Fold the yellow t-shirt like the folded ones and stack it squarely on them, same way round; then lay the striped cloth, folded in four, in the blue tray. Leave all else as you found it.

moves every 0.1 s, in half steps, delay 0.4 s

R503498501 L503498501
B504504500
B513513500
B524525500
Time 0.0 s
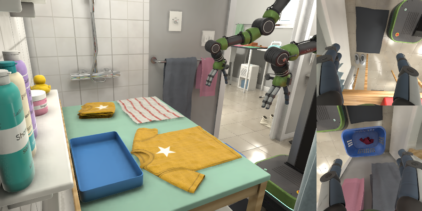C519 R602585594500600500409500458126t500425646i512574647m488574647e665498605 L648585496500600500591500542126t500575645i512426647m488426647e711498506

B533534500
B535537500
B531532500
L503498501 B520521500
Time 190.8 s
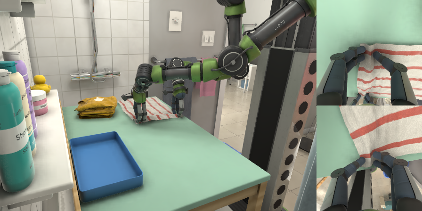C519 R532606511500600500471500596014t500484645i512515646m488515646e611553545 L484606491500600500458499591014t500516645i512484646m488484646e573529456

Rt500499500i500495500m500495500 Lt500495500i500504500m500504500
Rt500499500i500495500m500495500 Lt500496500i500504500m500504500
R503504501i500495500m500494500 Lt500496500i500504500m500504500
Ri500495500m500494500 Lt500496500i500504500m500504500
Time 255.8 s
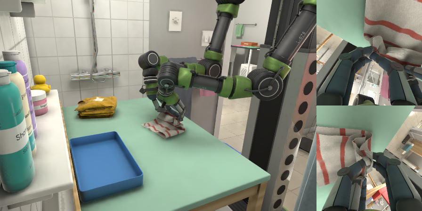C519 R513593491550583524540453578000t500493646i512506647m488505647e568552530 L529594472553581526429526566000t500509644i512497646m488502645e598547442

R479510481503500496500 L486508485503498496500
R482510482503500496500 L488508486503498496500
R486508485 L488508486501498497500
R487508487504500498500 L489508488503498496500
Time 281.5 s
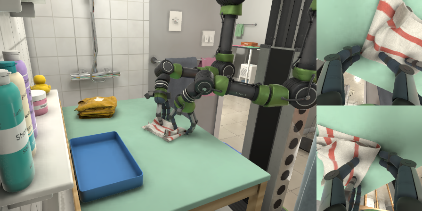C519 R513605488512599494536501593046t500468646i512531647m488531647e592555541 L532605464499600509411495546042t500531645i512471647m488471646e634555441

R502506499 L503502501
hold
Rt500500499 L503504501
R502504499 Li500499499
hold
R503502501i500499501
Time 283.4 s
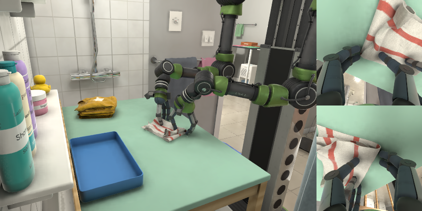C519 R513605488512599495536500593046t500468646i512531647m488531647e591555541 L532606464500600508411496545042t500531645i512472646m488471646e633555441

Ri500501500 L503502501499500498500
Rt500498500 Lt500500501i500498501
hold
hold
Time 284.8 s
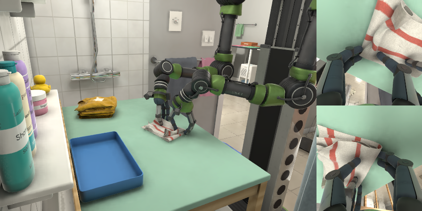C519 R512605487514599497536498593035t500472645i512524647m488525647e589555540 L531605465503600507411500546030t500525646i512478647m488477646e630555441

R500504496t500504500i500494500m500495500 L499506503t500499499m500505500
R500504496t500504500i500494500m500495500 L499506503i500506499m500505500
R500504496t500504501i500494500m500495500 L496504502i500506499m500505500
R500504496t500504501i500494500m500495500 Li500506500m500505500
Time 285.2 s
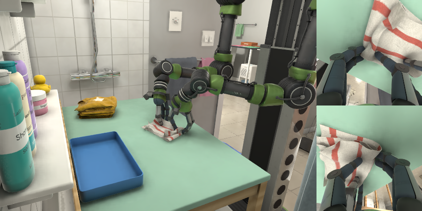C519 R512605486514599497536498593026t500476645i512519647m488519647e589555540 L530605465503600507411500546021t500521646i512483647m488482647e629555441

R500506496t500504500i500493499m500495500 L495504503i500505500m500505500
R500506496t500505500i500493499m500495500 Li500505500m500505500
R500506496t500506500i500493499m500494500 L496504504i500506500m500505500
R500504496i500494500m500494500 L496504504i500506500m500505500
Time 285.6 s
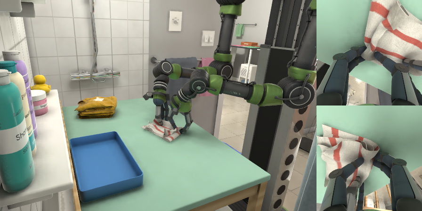C519 R511605485514599498536497593017t500480645i512514647m488514647e588555540 L530606466503600506411500546014t500519645i512488647m488487647e628555441

R502504495t500503500i500494500m500494500 L494504505i500506500m500505500
R502506495t500500499i500493499m500493499 Li500506500m500506500
R501506493i500492499m500492499 L493504504i500503500m500503500
Rt500509497i500492496m500492496 Lt500488496i500510495m500510495
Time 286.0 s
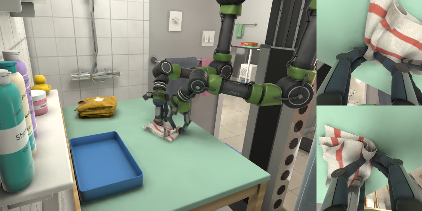C519 R511605484514599498536497593008t500484646i512508647m488509647e587555539 L529606466503600506411500546009t500519645i512493647m488493647e627555442

R500504496t500521491i500484492m500485492 L496504502t500476489i500519489m500518489
Rt500531483i500477486m500478486 Lt500469483i500525484m500523485
Rt500531482i500475485m500477486 Lt500472485i500524485m500521487
Rm500477486
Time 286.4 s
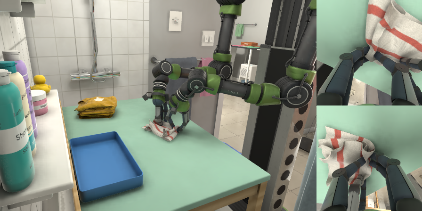C519 R511605483514599498536497593004t500484645i512505648m488505648e586555539 L528606467503600506411500546006t500520645i512497647m488497647e626554442

hold
R503504501
hold
hold
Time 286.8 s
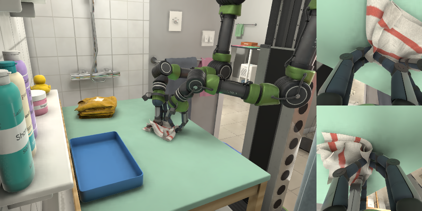C519 R511605483514599498536497593000t500488644i512504647m488503646e586555539 L527606467503600506411500546000t500516643i512498646m488500645e626554442

R503496501497500504500 L503496501497500504500
R501488502493500508500 L503488501493500508500
R500478500489500510500 L502478499490500512500
R499470498488500513500 L501468497488500513500
R498462496488500513500 L498462496488500513500
R496458496488500513500 L496458493488500513500
R492452493488500515500 L493452490488502515500
R487446487486502516500 L488446486486502516500
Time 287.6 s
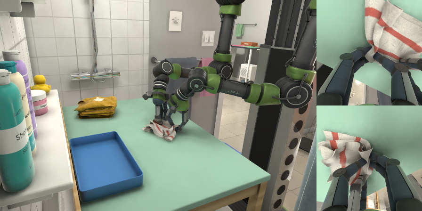C519 R510604483510599495536501593000t500488644i512504647m488503646e589555540 L527604467500600503411498546000t500515643i512498646m488500645e628555442

R481438480483504520500 L478436480485504519500
R473430473483504520500 L472430472483504520500
R469428469483504520500 L464430464483504520500
R466430464483504520500 L461432459483504520500
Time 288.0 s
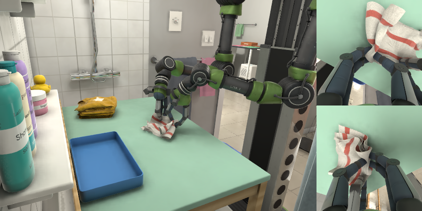C519 R509597482503599488535510593000t500488644i512504647m488503646e591555541 L526597465492600497412495547000t500515643i512498646m488500645e630555442

R464438460484506517500 L459438456485506519500
R462442456484508517500 L459442454485506519500
R462448452486508516500 L457448450486508516500
R461452450488510517500 L457452446486508516500
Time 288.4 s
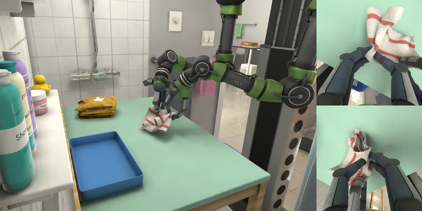C519 R505587477493598480536522591000t500488644i512504647m488503646e591555541 L521587461482598488413490549000t500515643i512498646m488500645e628555442

R459454445488510517500 L454456440488510515500
R459458440488510517500 L451458435488510517500
R457462437488510515500 L447460431488510517500
R458466436488508515500 L449466430488510515500
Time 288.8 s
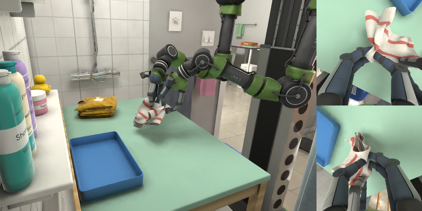C519 R498578471483595472537532587000t500488644i512504647m488503646e587555539 L514578454473594482416486553000t500516643i512498646m488500645e625554442

R469476453490506512500 L462476447490506512500
R483486471 L479486468495504507500
Li500523486
hold
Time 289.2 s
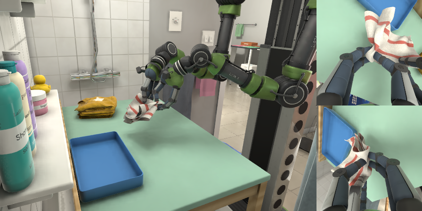C519 R491572461474591468538540583000t500488644i512504647m488503646e582554536 L506572444464590478421483558000t500516643i512498646m488500645e621554441

hold
hold
hold
hold
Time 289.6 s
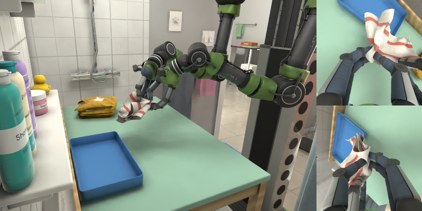C519 R488569456469589466538544581000t500488644i512504647m488503646e581554534 L502570438460588476423481561000t500516643i512498646m488500645e619553440

L501500502
L502500504
hold
hold
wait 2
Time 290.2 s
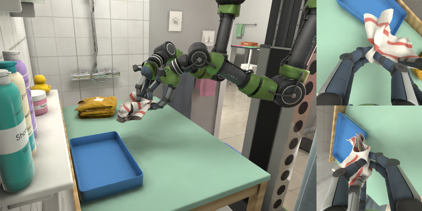C519 R488569456469589466538545581000t500488644i512504647m488503646e581554535 L502570438459588476423481561000t500516643i512498646m488500645e619553440

R488498477500504500500 L486498473500502500500
R476498452502508499500 L472498445502506499500
R464500429502510499500 L458500422501508497500
R458500422503510496500 L454502414503510496500
R458502422501510497500 L453502416501510497500
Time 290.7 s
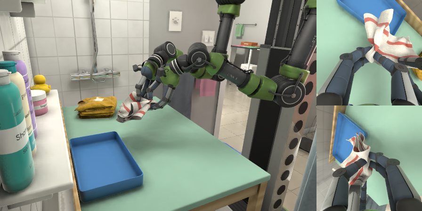C519 R488569456469589466538545581000t500488644i512504647m488503646e580554534 L502570438459588476423481561000t500516643i512498646m488500645e619553440

R459500429501510497500 L456502422501510497500
R462500434502510499500 L457502428501510497500
R460502439502510499500 L457502432502510499500
R459506442503510496500 L455504438503508496500
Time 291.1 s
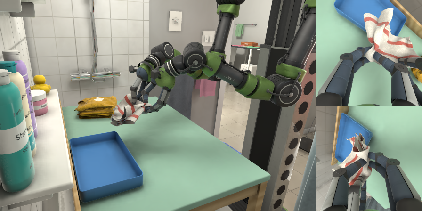C519 R482570446469590468543543580000t500488644i512504647m488503646e572552527 L495570428460589478425482564000t500516643i512498646m488500645e611552437

R456510444502508495500 L451510439504506494500
R454516445503506492500 L450516442504504494500
R453522447503506492500 L450524445504504491500
R455528451504506491500 L453530447504504491500
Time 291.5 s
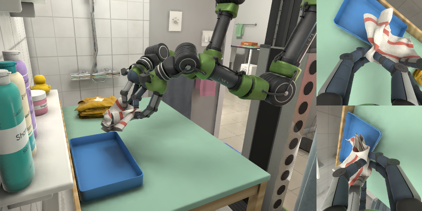C519 R475570436468590471547542578000t500488644i512504647m488503646e565549519 L488571416460590481428482568000t500516643i512498646m488500645e603549432

R459534456505504493500 L456532453504506491500
R466536464504504494500 L463536463504506494500
R473538473504504494500 L470536472504506494500
R480538483503504492500 L479540481503504492500
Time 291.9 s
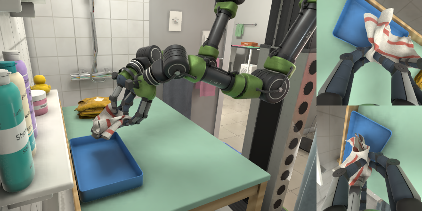C519 R468573427471592474552538577000t500488644i512504647m488503646e556543511 L480574407463592484430484569000t500516643i512498646m488500645e593544427

R487540491504502491500 L486540489504502491500
R489542496504502491500 L490542494504500491500
R493546499504500491500 L494546496504500491500
R496548500504500491500 L496548497504500491500
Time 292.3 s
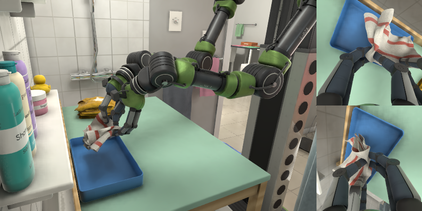C519 R462580422475594477555534576000t500488644i512504647m488503646e551538505 L474580401467594487431485571000t500516643i512498646m488500645e586539423

R498548501504500491500 L497548499504500491500
R498534501 L498536501
L501520502
R501506502499500498500
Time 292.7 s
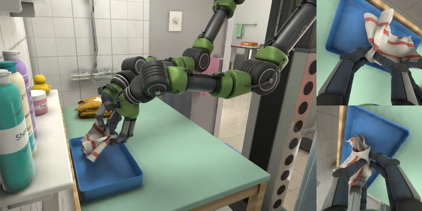C519 R461587421479596479557529577000t500488644i512504647m488503646e547535503 L472587400472595490431487571000t500516643i512498646m488500645e582536422

hold
hold
hold
hold
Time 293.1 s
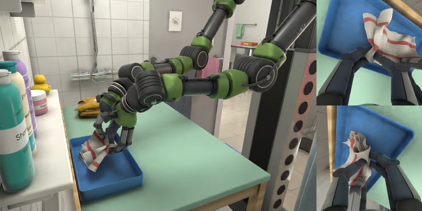C519 R460592421482597481558526577000t500488644i512504647m488503646e546534502 L472593400475597491430488571000t500516643i512498646m488500645e580534421

hold
hold
hold
hold
hold
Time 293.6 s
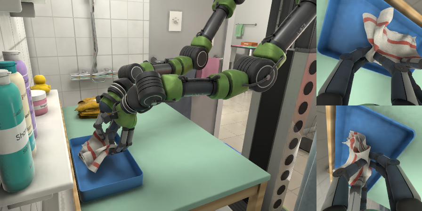C519 R460592421483597480558526577000t500488644i512504647m488503646e545534502 L472593400475596491430488571000t500516643i512498646m488500645e580534421

R503500501
R503504501501500497500 L501502502501500497500
R503508501503500496500 L501506502502500495500
R503510501504500494500 L501510502504500494500
R503512501504500494500 L501512502504500494500
R503514501503500492500 L504514503504500494500
R503514501503500492500 L501512502503500492500
R503514501503500492500 L501512502
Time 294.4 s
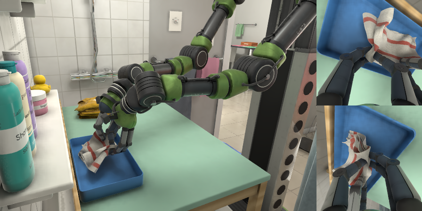C519 R460593420484597481559525577000t500488644i512504647m488503646e545533501 L472594400477597492430489571000t500516643i512498646m488500645e579533420

R503514501504500494500 L501512502503500492500
R503514501504500494500 L504514503503500492500
R503512501504500494500 L501512502504500494500
R503512501503500492500 L503514501504500494500
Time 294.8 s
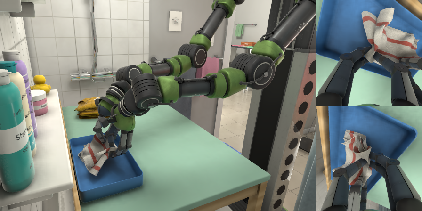C519 R460596420488598483560521578000t500488644i512504647m488503646e542531500 L472596400480598494430490570000t500515643i512498646m488500645e576531419

R503514501503500492500 L503514501504500494500
R501514502503500492500 L501512502503500492500
R501514502504500494500 L501512502503500492500
R501510502504500494500 L501510502
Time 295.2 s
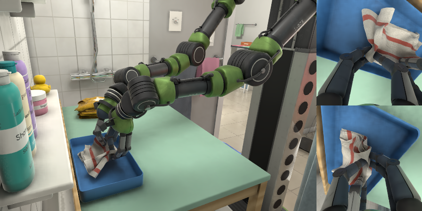C519 R461598420492598485560517578000t500488644i512504647m488503646e540528498 L472598400484599495429492570000t500515643i512498646m488500645e574528419

L503506501503500496500
R504502503
R504498503
hold
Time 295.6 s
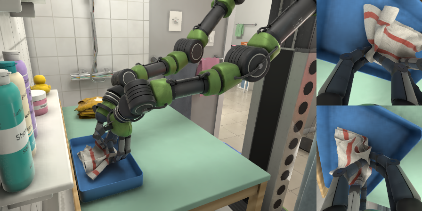C519 R460601420496599486561514578000t500488644i512504647m488503646e537524496 L472601400488599497429494570000t500515643i512498646m488500645e570524417

hold
hold
hold
L504496503
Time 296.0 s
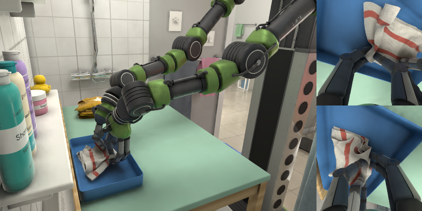C519 R460601420497599487561512578000t500488644i512504647m488503646e536523495 L472602400490599498429494570000t500515643i512498646m488500645e569523417

R504496503 L504494504
hold
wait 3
Rt500529483i500476486m500478487 L503498501t500473486m500520488
Rt500520489i500485491m500487492 Lt500480491i500513492m500510493
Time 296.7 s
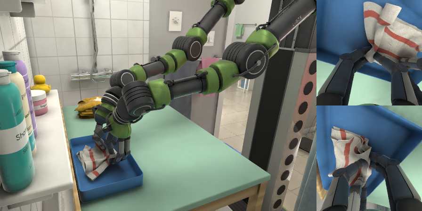C519 R460601420497599487561512578000t500488644i512504647m488503646e537523495 L472602400490599498429494570000t500515643i512498646m488500645e569523417

R501496502t500503497i500503497m500505498 L504498498t500495498i500495498m500492499
Rt500491501i500516499m500517500 Lt500506502i500481501m500480502
R501494502t500488502i500518500m500519501 Lt500509503i500480501m500478502
R502496504t500486503i500518501m500518501 L506498499t500512503i500481501m500480502
R502494504t500493501i500508501m500508501 L506498499t500506501i500492500m500491500
R503496505t500498501i500502501 L507496496t500501500i500498500m500498500
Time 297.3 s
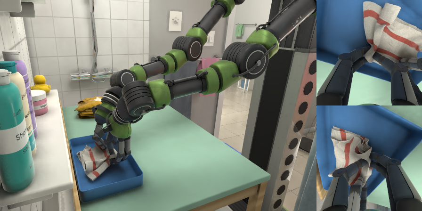C519 R460601420497599487561512578003t500488643i512508645m488508645e536523495 L472602400490599498429494570004t500514643i512493645m488493645e569523417

R501494506t500501500m500499500
R501494506 L507494496498500501500m500502500
R501488506497498504500i500499500m500499500 L507492496497500504500i500501500
R502482508496498506500 L511486495496500506500
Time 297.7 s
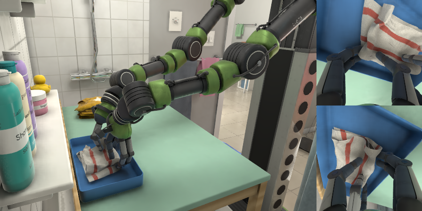C519 R460601420497599487561512578031t500476645i512523646m488523646e536523495 L472602399490599498429494570031t500524646i512477647m488476646e570523417

R503476510496500509500 L512476494497500508500
R503470514496500509500 L514468493496500509500
R504462516496500509500 L516462492496500509500
R505458518495500512500 L517458494495500512500
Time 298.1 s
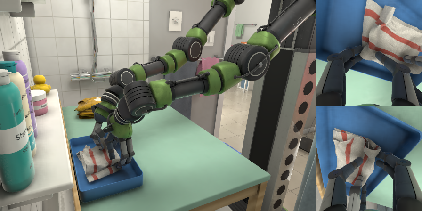C519 R460600421496599486560513579029t500477645i512522647m488522646e537525497 L473601399488599497429494570028t500523646i512478647m488478646e572525417

R507454519495500512500 L519454493493500513500
R507448519494500514500 L520448495494500514500
R511442521494500514500 L520440495494500514500
R511442521493500513500 L519438497493500513500
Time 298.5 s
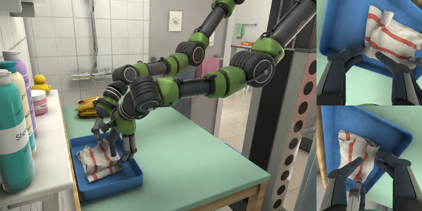C519 R460595423491598484560518578029t500477645i512522647m488522646e542531501 L475596397483598495429492570028t500523646i512478647m488478646e577531418

R509456518496500509500 L515452499496500509500
R505474511
hold
hold
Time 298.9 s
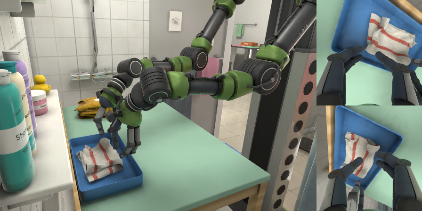C519 R461587426484597481558525577029t500477645i512522647m488522646e547537505 L477587396476597491430489571028t500523646i512478647m488478646e584537420

hold
hold
R503496501
hold
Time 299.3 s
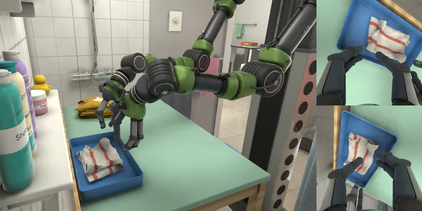C519 R461584427482596480557527577029t500477645i512522647m488522646e549538507 L478584396474596491430488571028t500523646i512478647m488478646e586538420

Re496504497 Le495504498
Re496512497 Le494512496
Re496522497 L500496500e494522496
R501496502e494530496 Le492528497
Re494536496 Le491536496
